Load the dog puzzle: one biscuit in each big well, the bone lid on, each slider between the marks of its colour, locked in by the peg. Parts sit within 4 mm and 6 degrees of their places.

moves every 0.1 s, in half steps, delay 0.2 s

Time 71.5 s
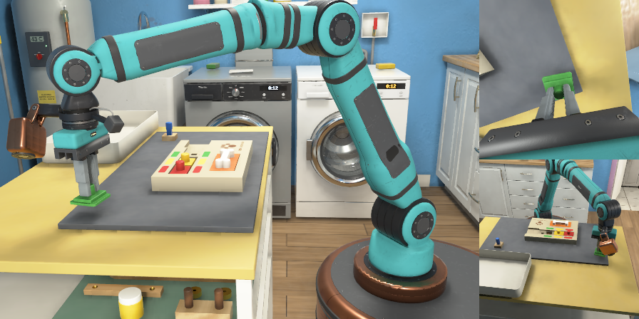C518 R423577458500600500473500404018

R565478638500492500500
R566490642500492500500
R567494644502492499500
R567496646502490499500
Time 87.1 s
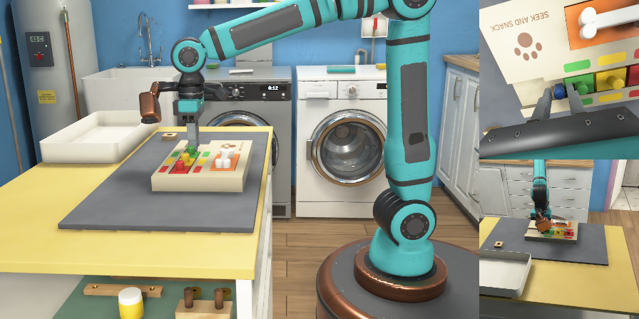C518 R465580536500600500492500400029

R500382500
R502378499
R502382499
R504398501
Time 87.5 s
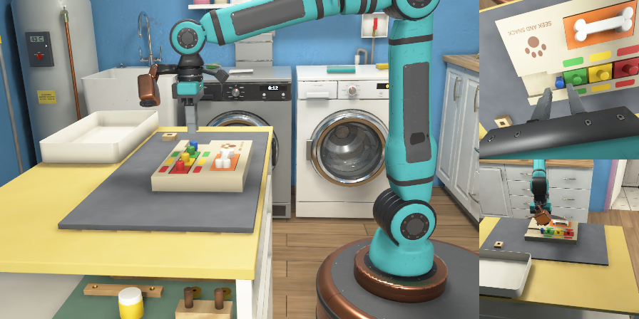C518 R465568537500600500492500400029

R502420501
R502448501
R502470499
hold
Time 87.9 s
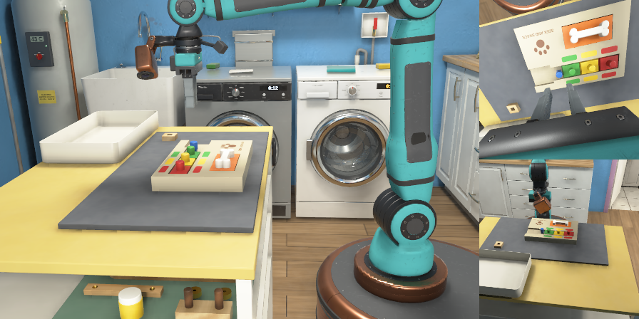C518 R465552537500600500492500400029

hold
hold
hold
hold
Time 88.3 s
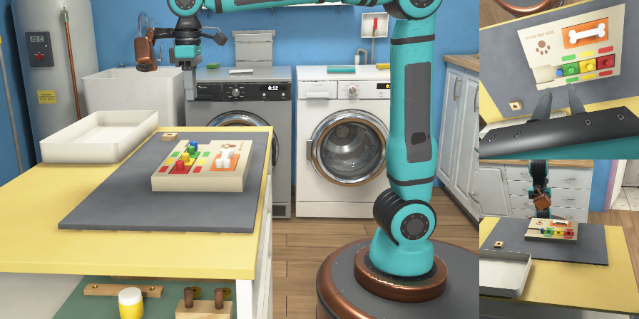C518 R465549536500600500492500400029

hold
hold
hold
hold
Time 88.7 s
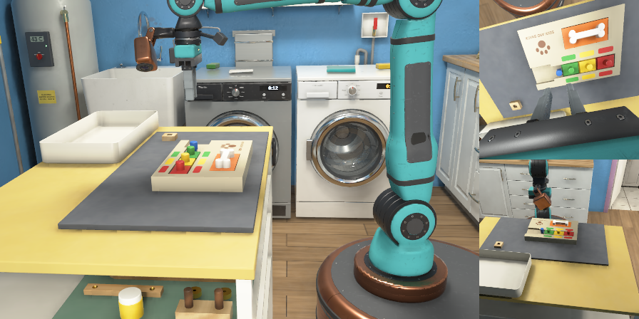C518 R465549536500600500492500400029

hold
hold
hold
hold
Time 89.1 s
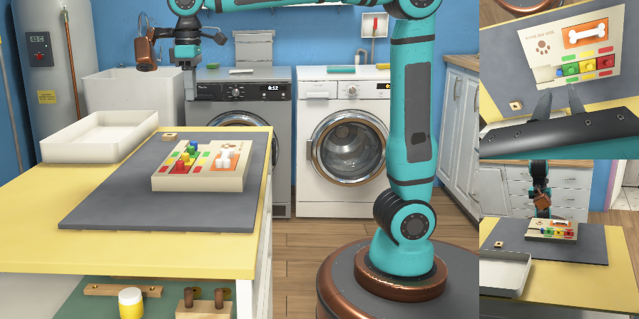C518 R465549536500600500492500400029

done
